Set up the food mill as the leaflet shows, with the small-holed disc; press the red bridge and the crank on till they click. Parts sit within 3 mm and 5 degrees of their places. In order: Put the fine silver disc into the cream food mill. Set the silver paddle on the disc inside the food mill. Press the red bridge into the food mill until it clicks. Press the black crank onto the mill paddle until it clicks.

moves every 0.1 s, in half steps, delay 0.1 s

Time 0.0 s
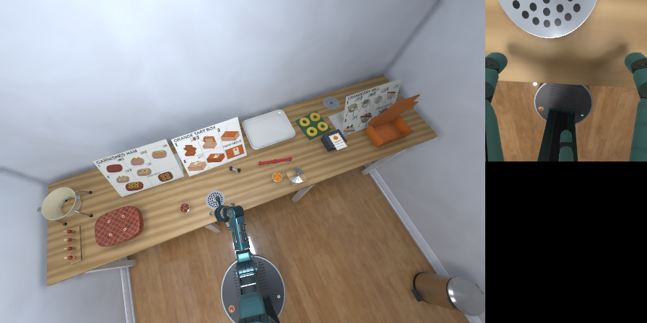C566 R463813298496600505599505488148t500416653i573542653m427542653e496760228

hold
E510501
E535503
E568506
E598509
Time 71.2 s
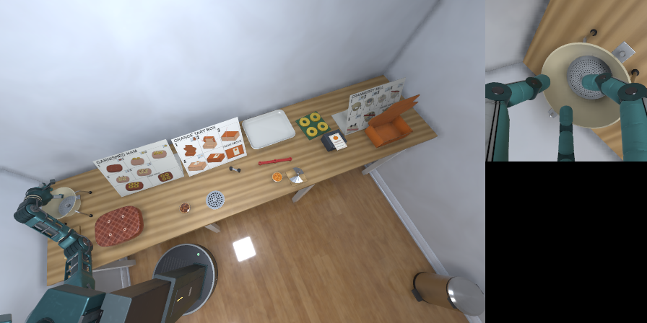C566 R233765320468590530538541417046t500469653i527516653m473515652e292763252

B494500504
B486500509
B477500512
B469500513
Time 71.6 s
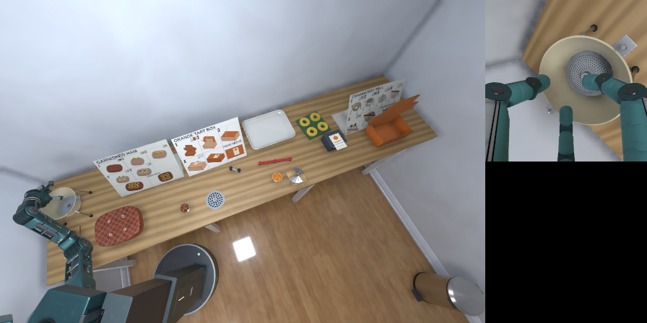C566 R232765315468590529541541418046t500469653i527516653m473515652e296763248

B462500516
B455500521
R502498498 B448500526
R500498498 B443500532
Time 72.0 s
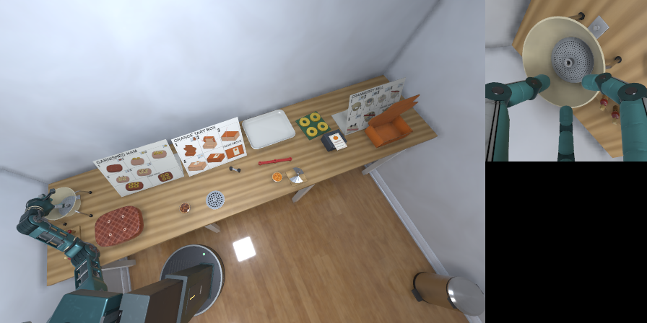C566 R242765302465590527547541422046t500469653i527516653m473515652e311763240

R502498498 B439499537
B435499541
B433499542
R502500500 B432499544
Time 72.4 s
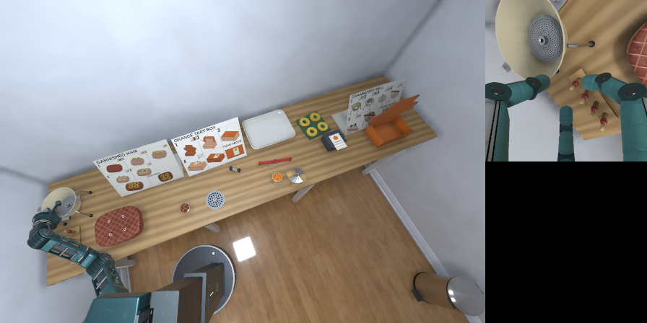C566 R257765284462590522556541428046t500469653i527516653m473515652e334763231

B431498547
B431498548
B432498546
B435498544
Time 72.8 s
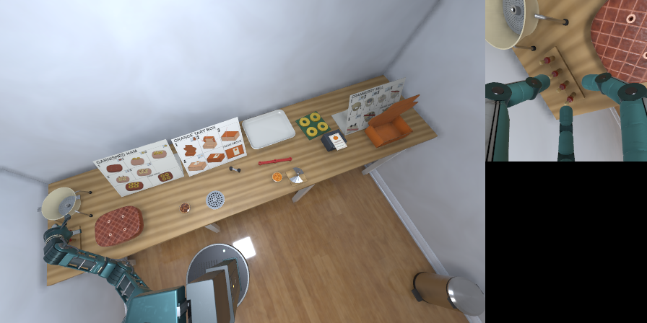C566 R277765266460590517565541436046t500469653i527516653m473515652e360764224

B439498543
B443498539
B448499535
R497502501 B454499531
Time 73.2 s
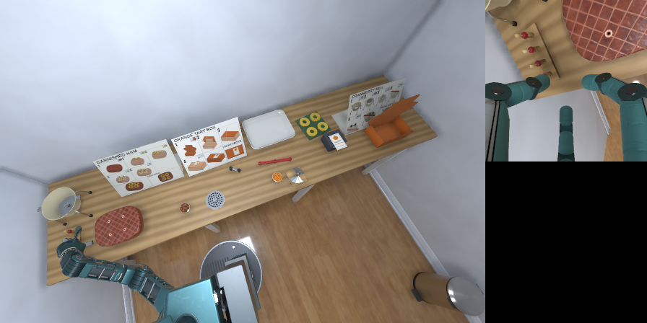C566 R296764252458590512573541445046t500469653i527516653m473515652e382764220

B461499527
B469499522
R496502500 B477500515
R494502501 B485500510
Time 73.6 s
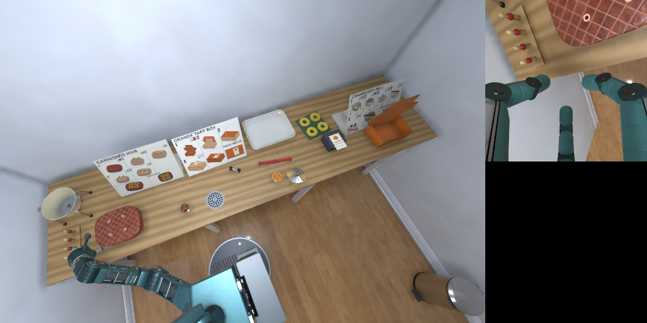C566 R308764244457590508576541451046t500469653i527516653m473515652e395764220

B493500505
B495500497
B489500484
B478501469
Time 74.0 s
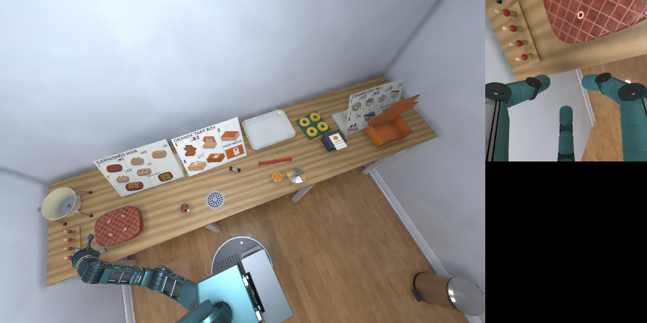C566 R310765246457590508577541451046t500469653i527516653m473515652e398763222

R508496505 B468501454
R513494510 B460502443
R510494508 B454503435
R504498502 B450503429
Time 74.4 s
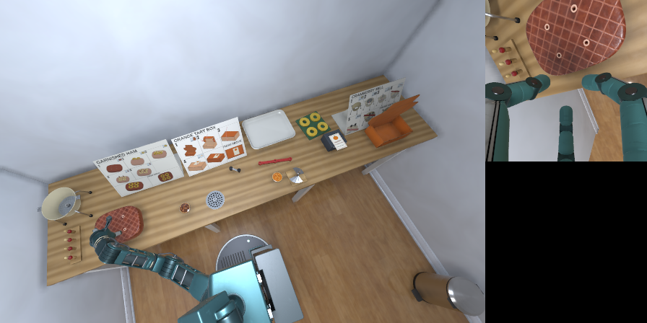C566 R331765276459590515569541440046t500469653i527516653m473515652e417763242

R501500498 B448504428
B449504427
B451503431
B455503439
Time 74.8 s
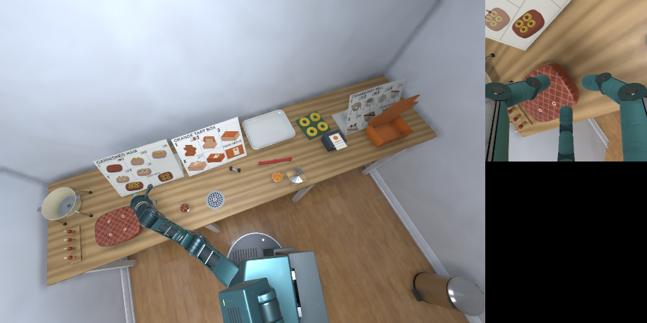C566 R371765316463590523554541426046t500469653i527516653m473515652e446763263

B462502446
R495500495 B470502457
B479501471
B488501486
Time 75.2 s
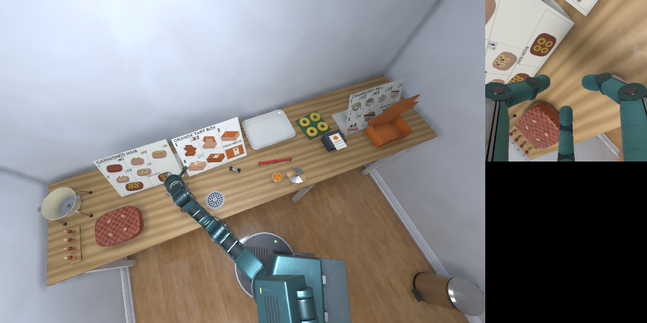C566 R404764337467590528542541419046t500469653i527516653m473515652e467763272

R490502496
hold
hold
hold
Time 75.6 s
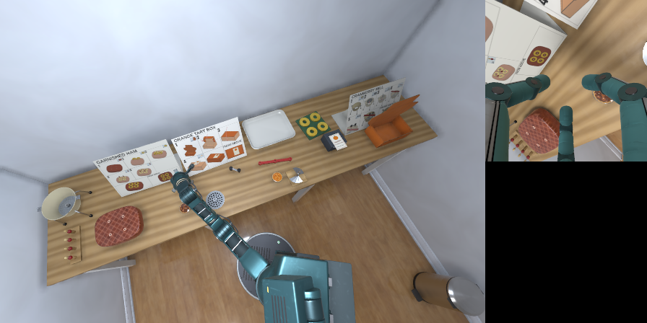C566 R405765338467590529541541418046t500469653i527516653m473515652e468763272

hold
hold
hold
R498502500
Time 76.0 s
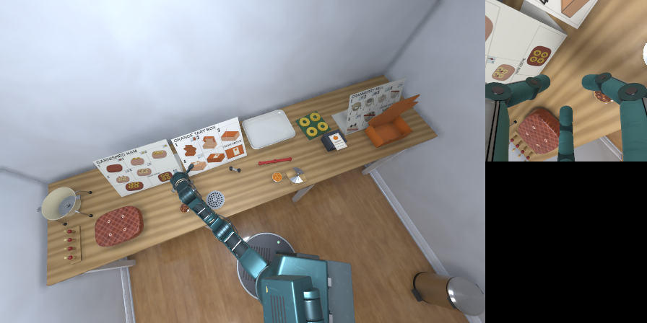C566 R406764338467590529541541418046t500469653i527516653m473515652e468763272

hold
hold
B500500500 E495500
E477500
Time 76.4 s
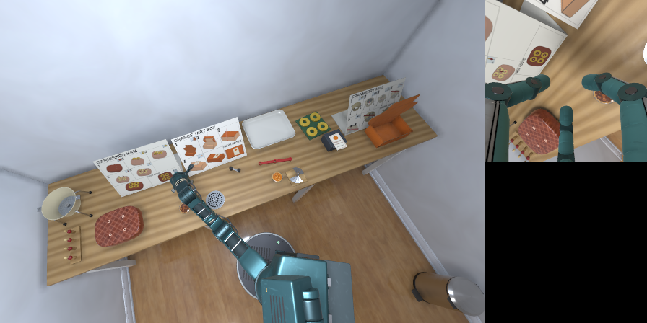C566 R406765338467590529541541418046t500469653i527516653m473515652e468763272

E451500
E420500
E392500
E368500
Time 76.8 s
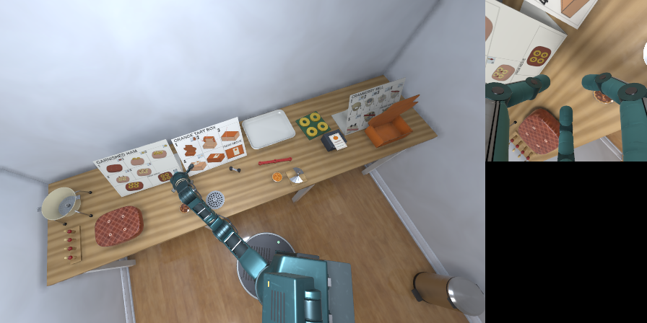C566 R406765338467590529541541418046t500469653i527516653m473515652e468763272

E350500
R500498500 E340500
E337500
E343500
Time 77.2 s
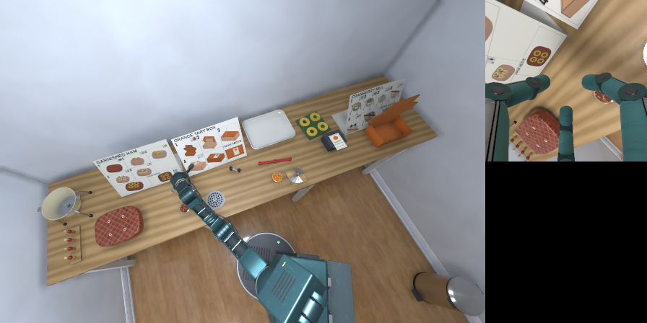C566 R406764338467590529541541418046t500469653i527516653m473515652e468763272

E356500
E376500
E401500
E432500
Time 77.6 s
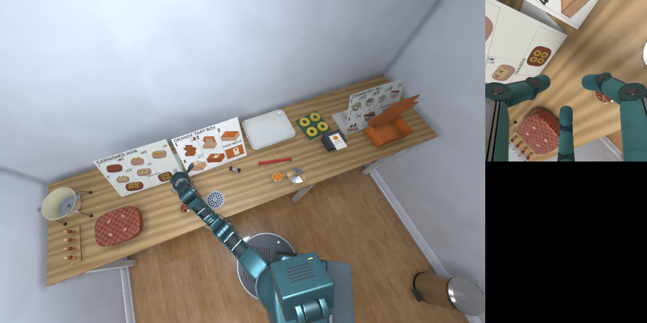C566 R406764338467590529541541418046t500469653i527516653m473515652e468763272

hold
hold
hold
hold
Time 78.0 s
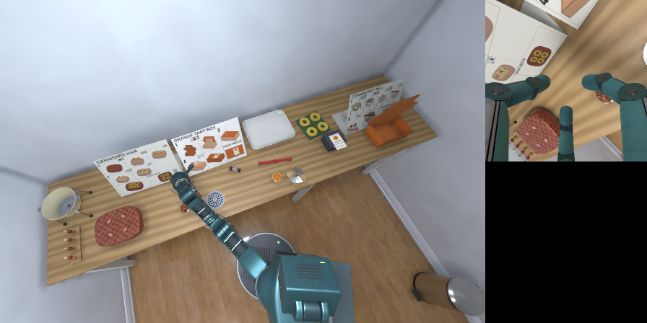C566 R406764338467590529541541418046t500469653i527516653m473515652e468763272

hold
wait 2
R526500504502504504500t500498500i502501500m498501500
R557500511506508506500
R587502515508512508500
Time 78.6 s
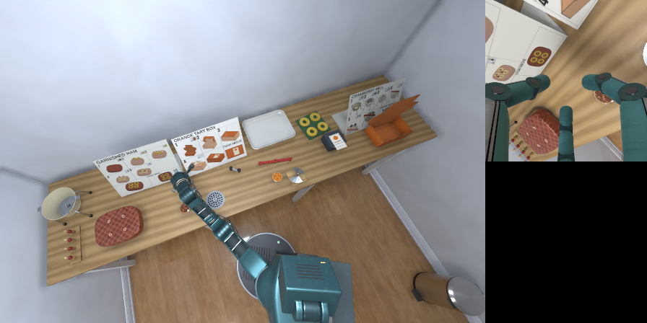C566 R409765339466589531538543418048t500468653i528516653m472516652e471767272

R609502518511518509500
R621504517510522507500
R623504517508526506500
R623506515508528506500
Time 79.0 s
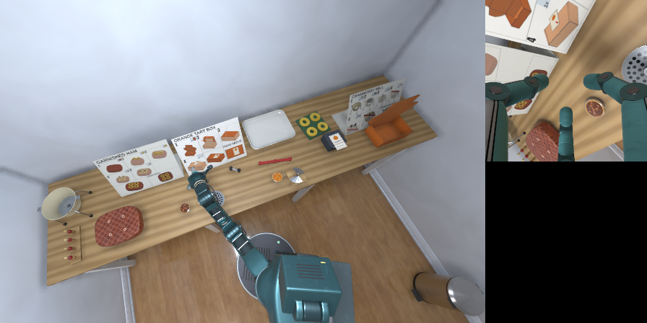C566 R433765342466584542524551418050t500467653i529517653m471517653e484778270

R623506513506530506500
R623506511504532506500
R621508511504532504500
R621510511502532504500
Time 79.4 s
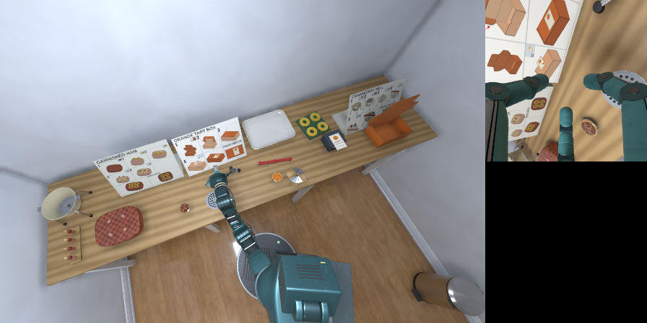C566 R461766345473580553502556417050t500467653i529517653m471517653e496785267

R619510511500534504500
R619510511500534504500
R619512511500534504500
R619512511498534504500
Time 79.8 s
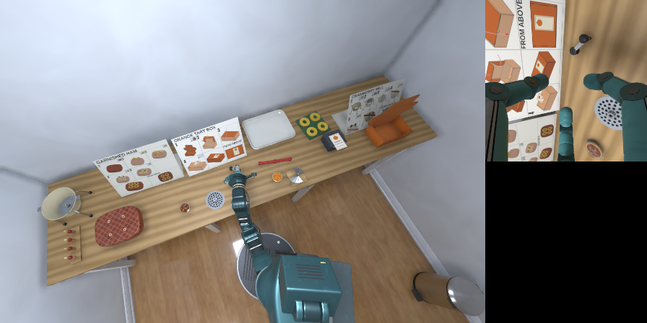C566 R487768348484579559479556420050t500467653i529517653m471517653e506789266

R619512513498534504500
R619514515498534504500
R617516517496534502500
R617518517494534502500
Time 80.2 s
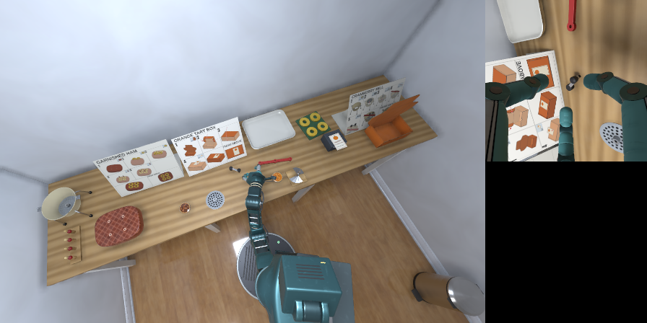C566 R514771351497579561457554427050t500467653i529517653m471517653e514790267

R619518519492532502500
R617518519490530503500
R617520521488530503500
R619522521484530503500
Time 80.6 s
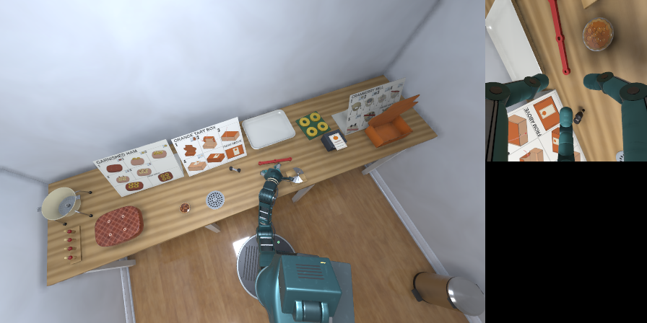C566 R540776355508583554440548436050t500467653i529517653m471517653e524787271

R619522521482526503500
R615522519482522503500
R609522516480520505500
R589520511482516505500
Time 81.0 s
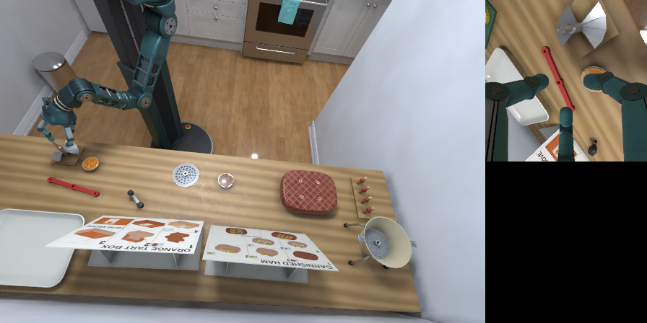C562 R332704372471590469590537524050t500467653i529517653m471517653e392701433

R439514517509510491500
R469506509505504496500
hold
hold
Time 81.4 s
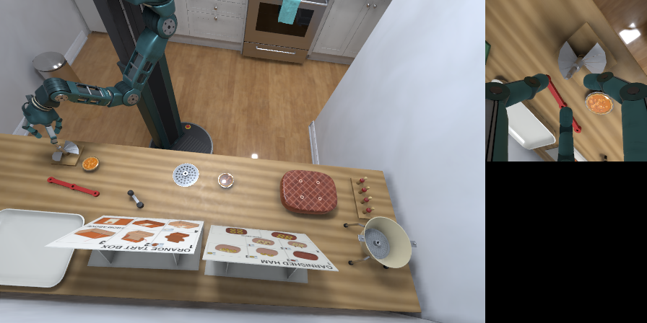C562 R321706376476594476593530521050t500467653i529517653m471517653e387697432

hold
hold
hold
R496506497504500494500t500505500i495497500m504497500
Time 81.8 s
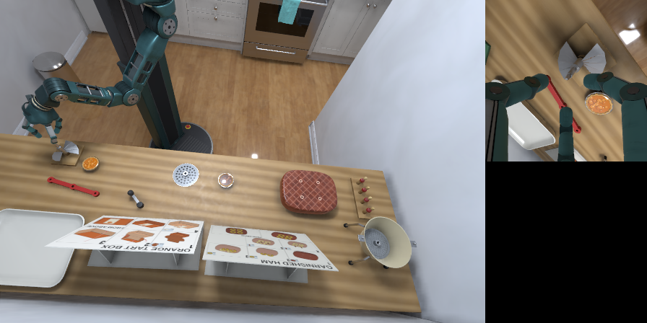C562 R321706376475594476593530521050t500467653i529517653m471517653e387698432

R493512495512500488500
R489518492518500482500t500505500m504497500
R488524490523500478500t500505500i495497500m504497500
R488532490523500475500t500505500m504497500
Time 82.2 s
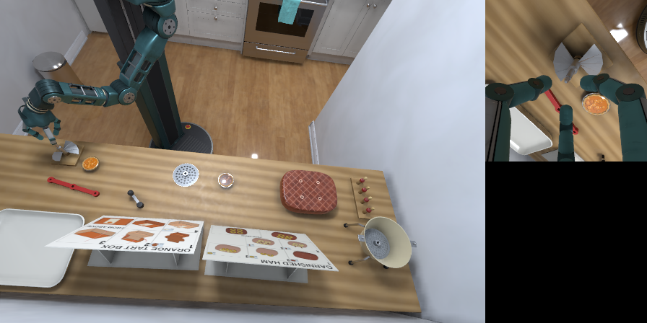C562 R320710374485598486596518523040t500472653i524514653m476514653e382689428

R489540492523500478500t500504499i495497499m505497499
R494552496515500486500t500512495i485491493m515491493
R498558501505500493500t500501500i499500500m501499500
R501552502501500497500
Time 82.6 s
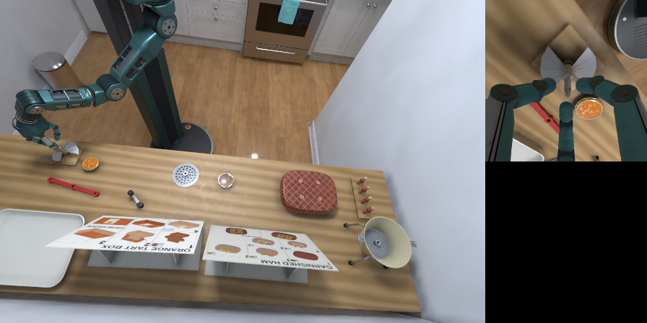C562 R318720373500600500597500525018t500482650i514508650m486508649e378682425

R501540502t500497502i504502503m496502503
R500526500t500503501i498499501m502499501
R500516500
R500508500t500504500i496498500m504498500
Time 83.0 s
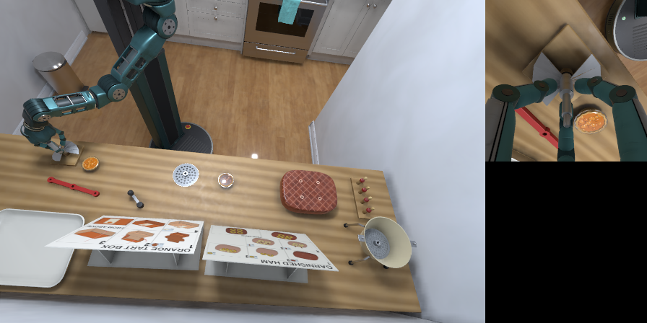C562 R318727374500600500597500525023t500480652i517510652m483510652e379684425

Rt500505500i496498500m504498500
Rt500505500i496498500m504498500
Rt500502500i496498500m504498500
Rt500505497i493496496m507496496
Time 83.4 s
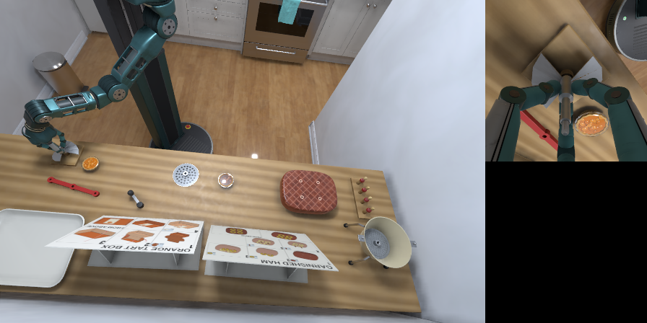C562 R318728374500600500597500525016t500484653i514508653m486508653e379684425

Rt500515491i481489487m519489487
Rt500524485i471483477m529484477
Rt500525485i470483476m530483476
Rt500524485
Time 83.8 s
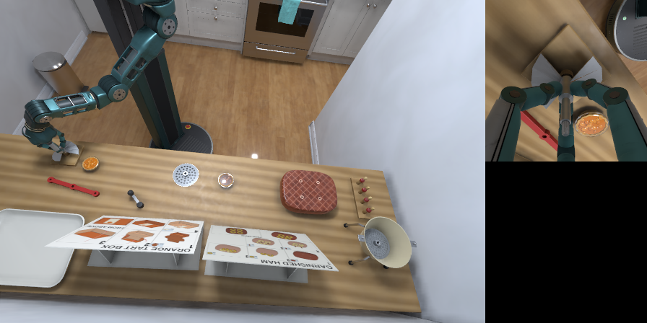C562 R318728374500600500597500525012t500486651i512507652m488507651e379684426

hold
hold
R500496500
hold
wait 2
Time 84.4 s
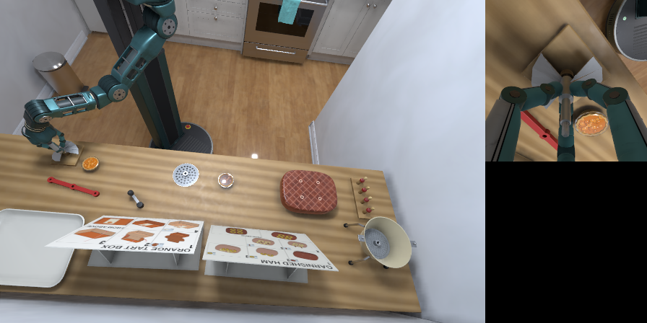C562 R318728374500600500597500525012t500486651i512507652m488507651e379684425

R500474500
R502448499499500503500
R506426499493498508500
R513418500485494514500
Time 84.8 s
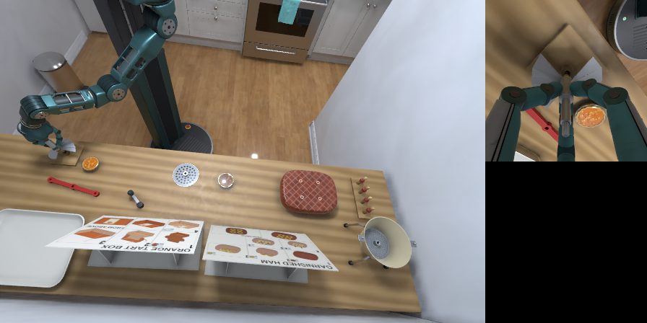C562 R319718373497600497597503525011t500486651i512507651m488507651e379684425

R517430498476492523500
R523448497470494530500
R534450492468492531500
R547444486469488528500
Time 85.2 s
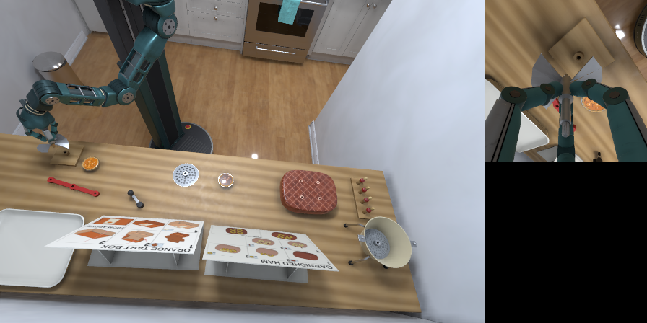C562 R323705372478594476592529527011t500486651i512507651m488507651e387696430

R562438481473486527500
R578438477476484523500
R591440473482480518500
R599446469488478512500
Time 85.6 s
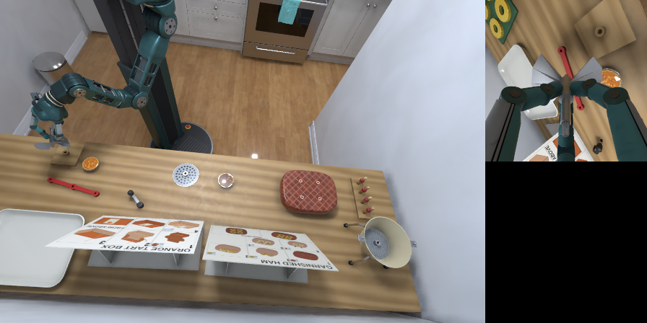C562 R339691366466583456581549531011t500486651i512507651m488507651e397703432

R604452467495476507500
R607458468499474503500
R608462467500474500500
R609466469502474499500
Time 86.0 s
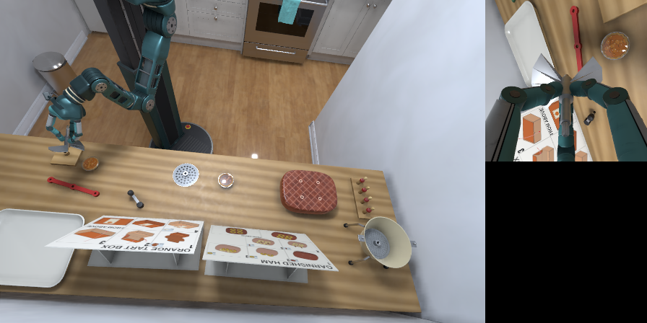C562 R363682359472581448572553544011t500486651i512507651m488507651e405702426

R612470469503474496500
R612474469502474495500
R612478469501476493500
R613482471499478494500
